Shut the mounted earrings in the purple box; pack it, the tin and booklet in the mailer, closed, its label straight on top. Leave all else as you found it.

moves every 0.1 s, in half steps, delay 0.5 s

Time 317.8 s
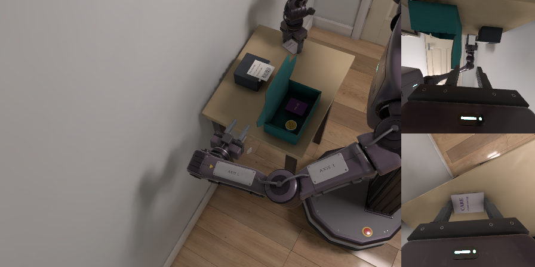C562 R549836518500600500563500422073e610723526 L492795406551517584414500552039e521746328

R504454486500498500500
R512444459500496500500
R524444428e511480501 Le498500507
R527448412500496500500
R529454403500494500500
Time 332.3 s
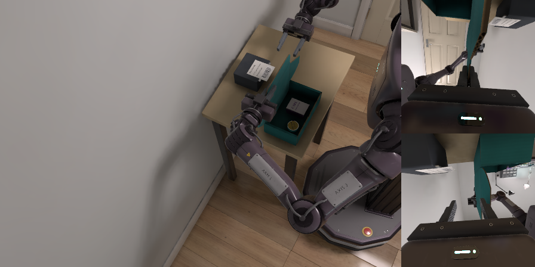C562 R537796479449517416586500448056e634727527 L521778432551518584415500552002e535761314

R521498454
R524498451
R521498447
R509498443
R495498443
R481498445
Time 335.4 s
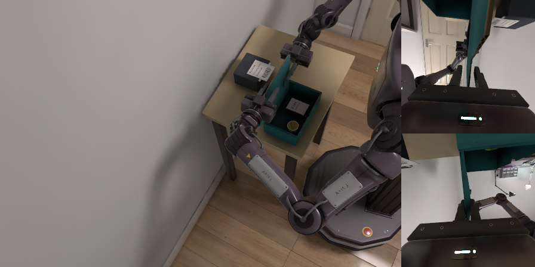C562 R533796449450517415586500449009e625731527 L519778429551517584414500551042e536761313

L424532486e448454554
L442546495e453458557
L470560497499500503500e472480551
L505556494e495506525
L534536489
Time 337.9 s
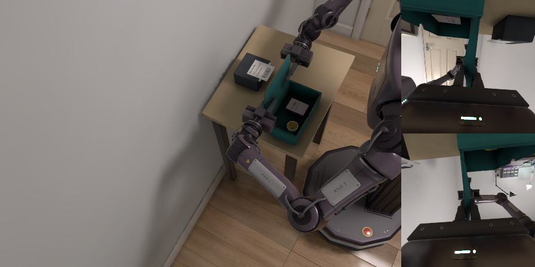C562 R533796449449517416586500448009e625731527 L521796430551518584414500551014e536763315

R514502491510502518500 L512500492512496517500
R521504487515502527500 L519502488517496526497
R528506483519502534500e506498500 L524506484521496533500
R531510480523502539500 L530510482524498538500
R531514480526502542500 L530512480526498542500
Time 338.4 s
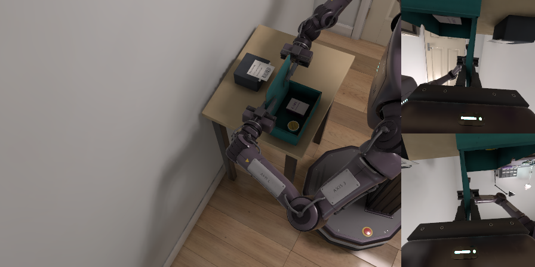C562 R533796448450517415586503449009e626731527 L521796429551518584415497553009e536762315

R531518480526502544500 L530516482528496544500
R530520482526500544500 L528520483528496544500
R526522483523500541500 L524520484525498540500
R523520487519502536500 L521520487521498535500
R518518490515502529500 L516516491519498528500
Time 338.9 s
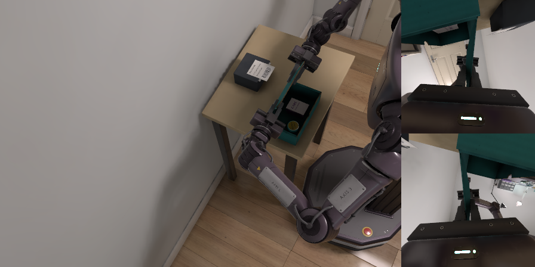C562 R539797445444516418580535452009e628731527 L527797425547517587420465549009e541762307

R513514494511500522500e501520496 L511512495514498519500
R509506495505500511500 L507506496507498510500
hold
hold
hold
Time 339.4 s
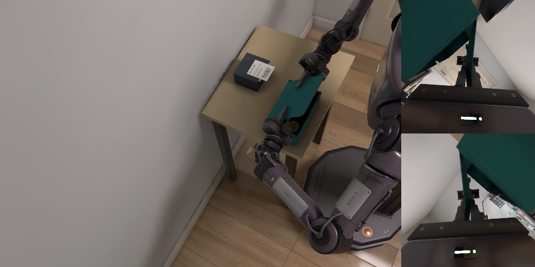C562 R546803441439513422560572465009e628734526 L534803421541513590441428536009e547761300

hold
L500498500502498499513
hold
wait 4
L501500497
L493500483
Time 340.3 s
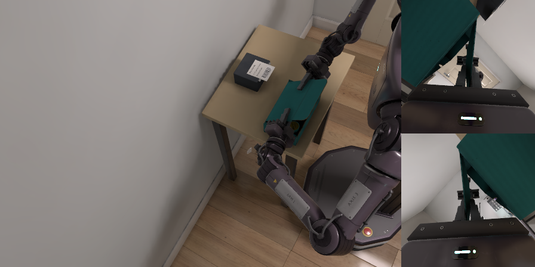C562 R547804440438512422555577468009e629736526 L535804421540512591446423533009e548761299

L481498464
L471498446
L464496438500500500500
L466486444494502500500
L477472461485506500500
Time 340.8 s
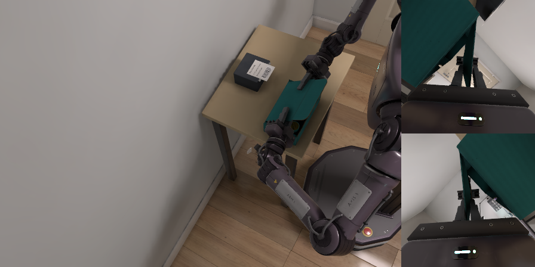C562 R547804440438512422555577468009e629736526 L535804421539511591446422532022e549761299

L498450492470512499500
L518432524460516498478
L536430543456518499500
L549438552458518500500
L557446556460516500500
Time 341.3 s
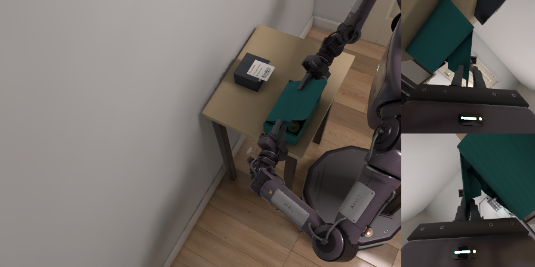C562 R547804440438512422555577468009e629736526 L526802406540514591446424536022e548752293

L563454556460516500500
L570466556460516500500
L575478554460516500500e430472605
L575494546462516499500e437452601
L569508533464514499500e454454594
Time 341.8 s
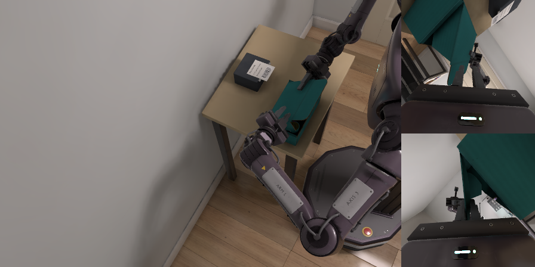C562 R547804440438512422555577468009e629736526 L534786415553545572453444568004e536748302

L553518517477508499500e475468560
L538522501489504499500e491486524
L526520490496500501500e501504502
L517520486499498504500
L515522489500492508500
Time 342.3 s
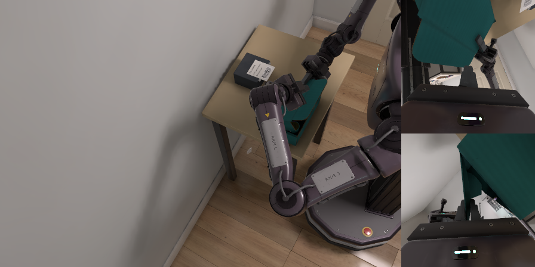C562 R547804440438511422555577468009e629737526 L553780429562566542465475590000e519741329

L516524491500484515500
L514532491498480521500
R500498500498502501500 L510542493497478524500
L505548496498474526500
L498548501496472528500
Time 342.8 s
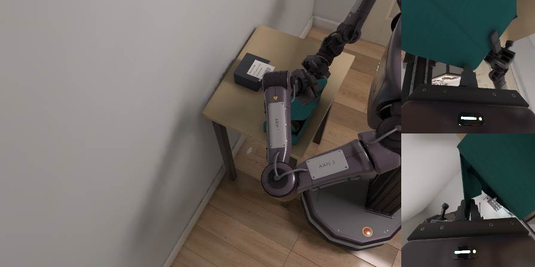C562 R547804440438512422555577468009e629736526 L561786429562571535468483593000e519740331

L493544504496474528500
L490538507498474528500
L485534511498474526500
R503496495 L483528512497476524500
L481520512496480522500
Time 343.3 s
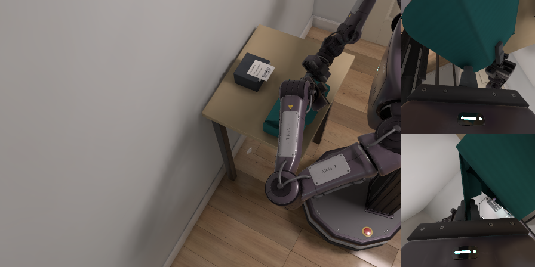C562 R547805440438512422554578469009e629737526 L564796428535582545452475584000e521744327

L483514512497482518500
L486510509500486513500
L489506505501492510500
L492504502
hold
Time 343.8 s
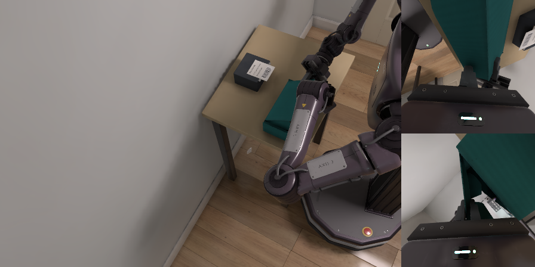C562 R547805440438512423554578468009e629737526 L561804431506588547442464573000e521747333

hold
hold
R508504491502498508500 L497510499
R512510490507498517500 L499520498498498501500
R513516488511498522500 L501528497
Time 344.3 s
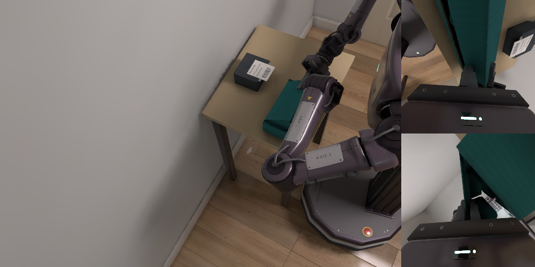C562 R547804441437512423554578468009e629737526 L558807433491588546439458567000e520748340

R514518490514500525500 L503532497
R512518490513500523500 L503528497
R510514491510498518500 L503520495
R508508491505498509500 L512502490
L519480486497500499500e491484519
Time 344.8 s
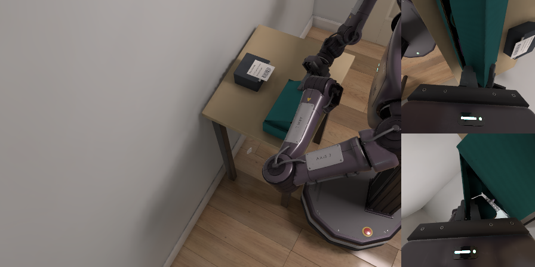C562 R548806440437511423549582471009e628738526 L558809433491588546439459567000e520749340

L516456491487496491500e475448560
L506444492474492485500e469414583
L489442493471490486500e474398571
L475450493473490487500e481402539
L458472494484494490500e490418503
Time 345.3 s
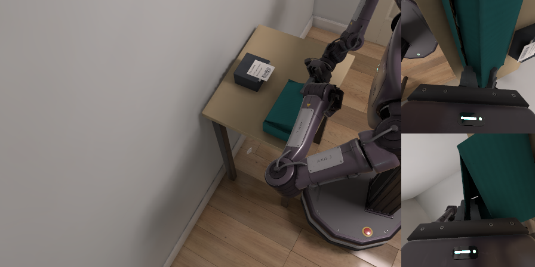C562 R549809439436508424534592480009e626742525 L560814431491589545438459567000e522752338

L450496494e496440480
L465514494e498466482
R502500499 L486520496500500500500e498488492
L499512498
L502504499
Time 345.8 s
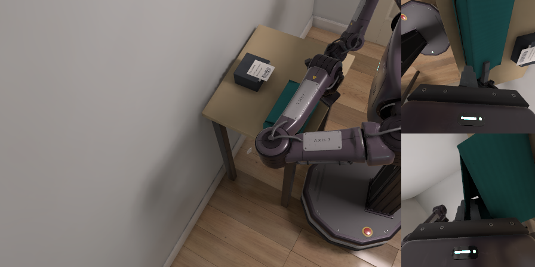C562 R550810438436507424534592480009e625742524 L558800429499597525430481569000e515727353

hold
hold
R501500497500500500521
hold
hold
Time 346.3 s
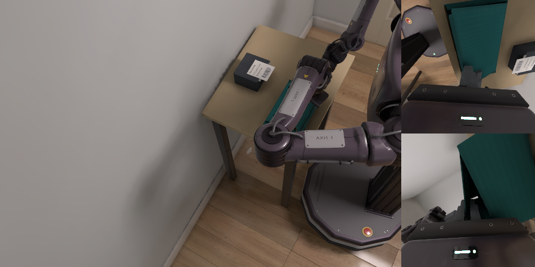C562 R550810438436508424534592481009e626742525 L551803429500597524429483569000e514722350

hold
hold
hold
R503498501
R511498515
R523498533
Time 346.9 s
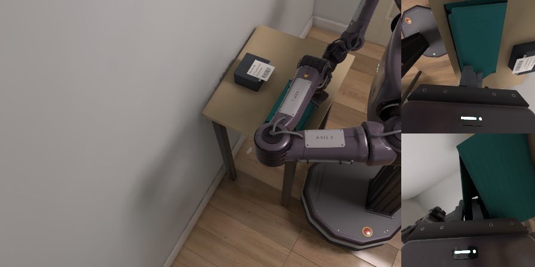C562 R550810438436508424534592481030e626742525 L551804429500597524429483569000e514723350

R534498548
R537498560501500502487
R521502569504498505500
R495506573505494511500 L503500497
R463512570509490516500 L503506497497498499500
